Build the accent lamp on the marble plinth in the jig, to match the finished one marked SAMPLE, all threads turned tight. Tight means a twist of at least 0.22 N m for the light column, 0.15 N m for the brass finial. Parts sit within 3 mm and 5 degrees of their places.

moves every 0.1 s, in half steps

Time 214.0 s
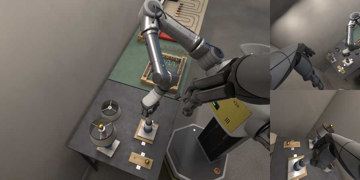C555 R515717366501600498409500458027t515529634i525573635m506572635r489544566e514622449 L535561283500600499589500455104t509510633i525388635m506387635r489387631e600585264

R502498498502608502500t500514496r500501497
R502498500502608502500t500514496r500501497e470504369
R504498499502608502500t500515496r500501497
R504498499504610501500t500515497i499494499
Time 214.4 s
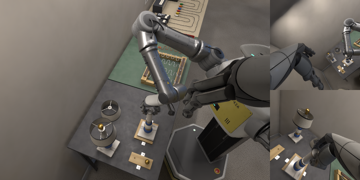C555 R515717366499600498406500535027t515529634i525572635m506571635r489545562e507623423 L535561282500600500589500455104t509510633i525388635m506387635r489387631e600585264

R504498499502610500500t500515496r500501498e484526430
R502498500502608500500t500514496
R502500500502608500500t500514496i499492498r500501499
R502500500502610500500t500514496e487532486
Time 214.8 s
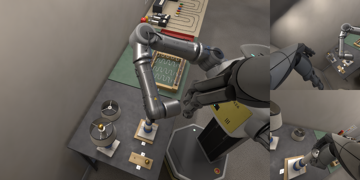C555 R515717366499600500451500587027t515529634i525573635m506572635r489546560e505629412 L535561282500600500589500455104t509510633i525388635m506387635r489387631e600585264

R502498500500608500500t499514497
R502498502500608500500t499513497
R502500502500608498500t499513497e488528535
R502500502498608498500t499514496
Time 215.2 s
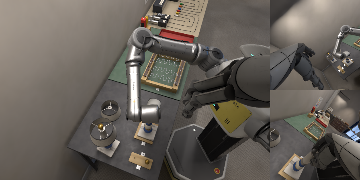C555 R515718366499600502538499592027t515529634i526572635m506571635r489546560e502635415 L535561282500600500589500455104t509510633i525388635m506387635r489387631e600585264

R502498502498606500500t499514496i499493498
R502500502500606500500t499514496m500494498
R502500502498606498500t499514496e504514575
R500498502498608498500t499515496
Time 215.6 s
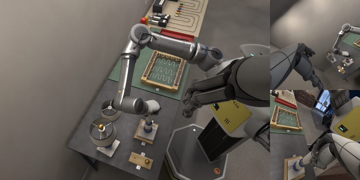C555 R515718366500600502593499538027t515529634i526572635m507571635r489546560e502638429 L535561282500600500589500455104t509510633i525388635m506387635r489387631e600585264

R502498502498608500500t499515496
R502498502498606500500t499515496
R502498502498606500500t499515496e534494593
R502500502498606500500t499515496
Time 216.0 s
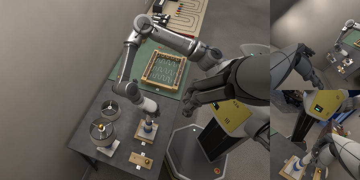C555 R515718366501600502595500470026t515529634i526572635m507571635r489546560e507638448 L535561282500600500589500455104t509510633i525388635m506387635r489387631e600585264

R502498502498608500500t499515496
R502498502496608501500t499515497m500495499
R502500502496606503500t499515496
R504500501498604502500t499515496e547428519
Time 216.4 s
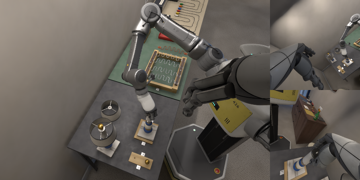C555 R515718366502600501545500411026t515529634i526572635m507571635r489546560e517632464 L535561283500600500589500455104t509510633i525388635m506387635r489387631e600585264

R504498499498586502500t498514496
R504498499498548502500t498514496
Rt498514496
Rt498515496
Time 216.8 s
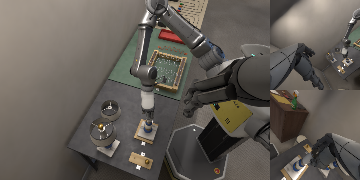C555 R515718366502600499495499400027t515528634i526572635m507571635r489546560e522620462 L535561282500600500589500455104t509510633i525388635m506387635r489387631e599585264

Rt498515496
Rt499509498i499496499m500497499
R504498499500496500500t500501500i500499500m500499500
R504498499500496500500t500499500i500501500m500501500
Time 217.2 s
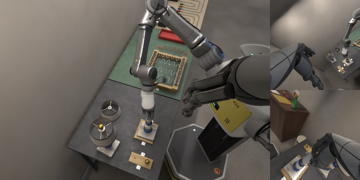C555 R515718366501600499497499400028t515528634i526572635m507571635r489546560e522620462 L535561283500600500589500455104t509510633i525388635m506387635r489387631e599585264

R504500499500496500500
R504500499500478500500t500499500i500501500m500501500
R504500499500438502500i500501500m500501500
R502500500500406500500t499497500i500504500m500504500
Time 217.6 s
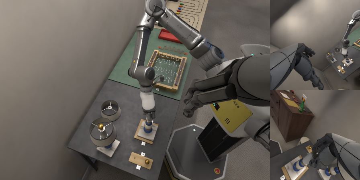C555 R515718366501600500518500402031t514525634i526573635m507573635r489546560e519627464 L535561282500600500589500455104t509510633i525388635m506387635r489387631e600585264

R500498500500392498500t499497500
R502498498500388498500m500504500r500499502
R504498497500386500500t500499500i500501500m500503500r500499505e447526417
R506498497500388500500i500501500r500499506
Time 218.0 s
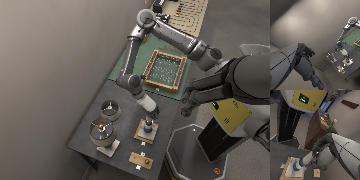C555 R515718366501600500584499445038t514523634i526577635m507578635r489545562e509639454 L534561283500600499589499455104t509510633i525388635m506387635r489387631e600585264

R506498497502390500500r500499506
R504500497502388500500i500501500r500499505
R502500500502388502500r500499504e473498391
R502500500502388502500r500499503
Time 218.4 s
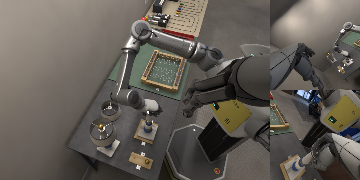C555 R515718366501600500597499523039t514523634i526578635m507578635r489544569e502640434 L535561282500600500589500455104t509510633i525388635m506387635r489387631e600585264

R504498499502388502500
R504498499503388504500e497484413
R504498501503388504500
R505496503503388504500
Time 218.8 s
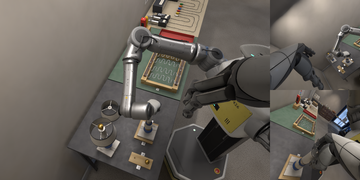C555 R515718366500600500549500587039t514523634i526578635m507578635r489543571e502637418 L535561282500600500589500455104t509510633i525388635m506387635r489387631e600585264

R502498502502388502500e509470453
R500498502502388502500e521446459
R500498502501388504500e523442473
R502496502500390502500
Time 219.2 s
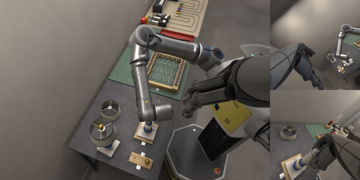C555 R515718366500600500480500598039t514523634i526578635m507578635r489543571e505628411 L535561282500600500589500455104t509510633i525388635m506387635r489387631e600585264

R503496504500388502500
R501498504500388502500e516470538
R501498504498388502500
R501496504498388502500e511492589
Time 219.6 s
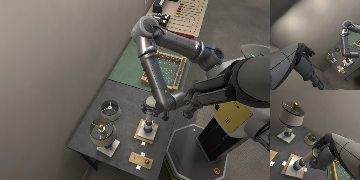C555 R515718366500600500415500553039t514523634i526578635m507578635r489543571e508622419 L535561282500600500589500455104t509510633i525388635m506387635r489387631e600585264

R500496502498388500500
R500498502498390500500
R500498502498388502500e539504637
R503498504498390500500
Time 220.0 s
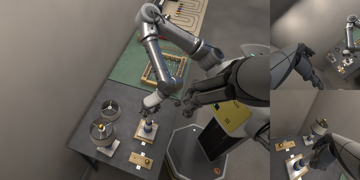C555 R515718366500600500407500464039t514523634i526578635m507578635r489543571e512622444 L535561282500600500589500455104t509510633i525388635m506387635r489387631e600585264

R503496504498398498500e550506612
R502496502496408499500
R500496498494440501500
hold
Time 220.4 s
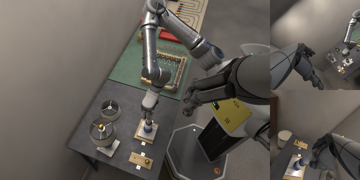C555 R515718366500600500445500416039t514523634i526578635m507578635r489543571e520623462 L535561283500600499589500455104t509510633i525388635m506387635r489387631e600585264

hold
hold
R502498502500500500500
R502498502
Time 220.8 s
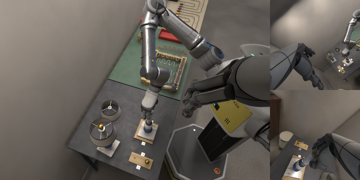C555 R515718366501600499447499415039t514523634i526578635m507578635r489543571e520623463 L535561282500600500589500455104t509510633i525388635m506387635r489387631e600585264

Rt500503500i500498500m500497500
R504498499500502500500t501507500i500494500m500493500
R502498500500504500500t502509500i500491500m500495500
Rt501504500i500496500m500495500
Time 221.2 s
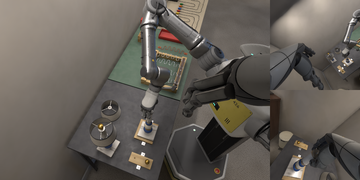C555 R515718366501600499446499416029t515527634i526573635m507573635r489543571e520623462 L535561282500600500589500455104t509510633i525388635m506387635r489387631e600585264

R502500500500504500500t500501500i499501500m500499500
R502500500500506500500t500506498i499498499m500497499r500500499
R504500499500512500500t501513497i499495499m500495498r500500497
R504500499500524500500t501512497
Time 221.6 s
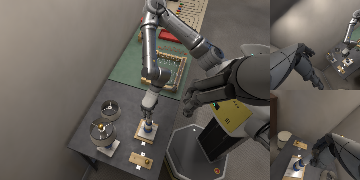C555 R515718366501600499441500419028t515528634i526573635m507572635r489543570e520624462 L535561283500600500589500455104t509510633i525388635m506387635r489387631e600585264

R504498499500546500500t501511497r500500497
R504498499500578500500t501513497i499495499m500494498r500500497e465494423
R504498499502602500500t501514496i499493498m500493497r500500497
R504498497502610502500t501514496r500500497e450492361
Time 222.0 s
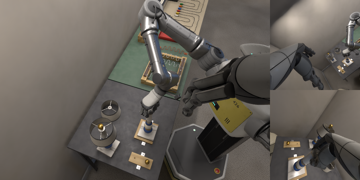C555 R515718366501600498409500458027t515529634i526573635m507572635r489543566e514623449 L535561283500600499589500455104t509510633i525388635m506387635r489387631e600585264

R504498497502612502500t501514496r500501497
R504498499502610502500t501514497r500501497e470504367
R504498499502610502500t501515496
R504498499504612501500t501515496r500501498
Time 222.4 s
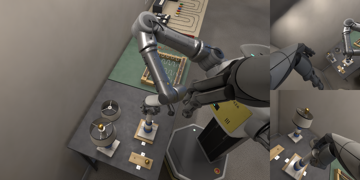C555 R515718366499600498407500537027t515529634i526572635m507572635r489544562e507623423 L535561282500600500589500455104t509510633i525388635m506387635r489387631e600585264

R502498500504612499500t501515496e485528432
R502498500502610500500t501514496r500501499
R502498502500610500500t501514496r499502499
R502498502500610500500t500514497e486532491
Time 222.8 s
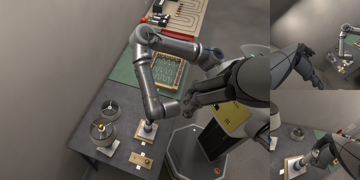C555 R515718366499600500463500593027t515529634i526572635m507572635r489546561e504630413 L535561282500600500589500455104t509510633i525388635m506387635r489387631e600585264

R502498502502610500500t500514496
R502498502500610500500t500514496
R502498502500610498500t500514496e491526536
R502498502500608498500t500514496
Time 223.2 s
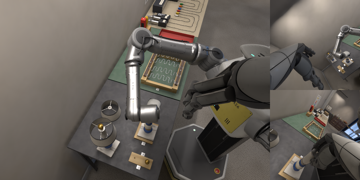C555 R515718366499600501542499591027t515529634i526572635m507572635r488547560e502635416 L535561282500600500589500455104t509510633i525388635m506387635r489387631e600585263

R502498502498610500500t500514496
R502496502498608500500t500514496m499494498
R502498502498610498500t500514496e507512580
R502498502498610498500t500515496
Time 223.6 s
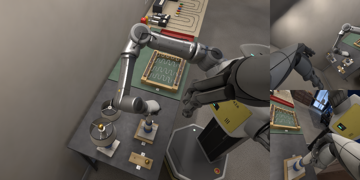C555 R515718366500600502595499532027t515529634i526572635m506571635r488547560e502639430 L535561282500600500589500455104t509510633i525388635m506387635r489387631e600585263

R502496502498610500500t500515497
R502496502498608500500t500515497
R502496502496610501500t500515497
R502498502496610501500t500515496e545486595
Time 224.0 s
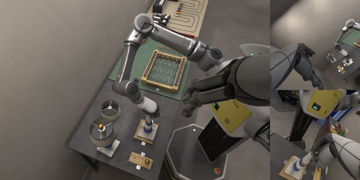C555 R515718366501600502589500454026t515529634i526572635m506571634r488547560e508638450 L535561282500600500589500455104t509510633i525388635m506387635r489387631e600585264

R505498503496590501500t500515496
R504496501496548501500t500515496
R504498501498514500500t500515496m500497500
R504498499t500515496m501496499
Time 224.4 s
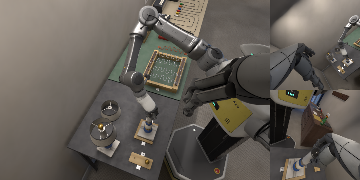C555 R515718366502600501563500422026t515529634i526572635m506571635r488547560e513636460 L535561283500600499589500455104t509510633i525388635m506387635r489387631e600585264

Rt500515496
Rt500516495i499493498
Rt501526491i498488496m499491496r500499501
R506498501500502500500t502532488i497485495m499487495
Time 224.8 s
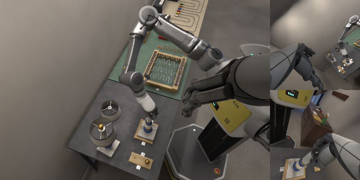C555 R515718366502600501563499422026t515529634i527572635m507571635r488547560e513636460 L535561283500600500589500455104t509510633i525388635m506387635r489387631e600585264

R506498501500516500500t502532488i497484495
R504498501498534502500t502533488i497483495m500486495r500500499
R504496501498544502500t502533487
R506496501500548500500t502533487
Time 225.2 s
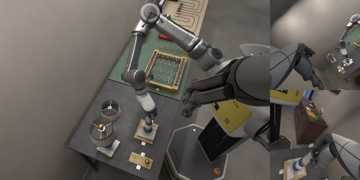C555 R515718366502600500545499411025t515530634i527571635m507570635r488546560e516634464 L535561283500600500589500455104t509510633i525388635m506387635r489387631e600585264

R506498501500548500500t502533487
R506498499500548502500t502533487
R506498499500548502500t502533487
R506498501500548502500t503533487
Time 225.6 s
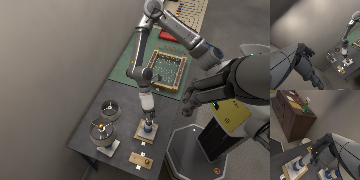C555 R515718366502600500513500401025t515529634i527571635m507570635r488546560e520627465 L535561283500600499589500455104t509510633i525388635m506387635r489387631e600585264

R506496501498536502500t503533487
Rt503533487
R506498499500506500500t503533488
Rt503533488
